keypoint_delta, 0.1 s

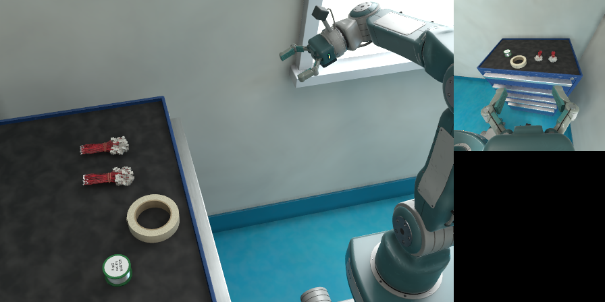R 149 766 951, -85 33 -40, -42 3 91, 70. Camera 1014, 1 74 68, 100 -2 0

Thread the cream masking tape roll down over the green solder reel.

R454514471505515502505514502
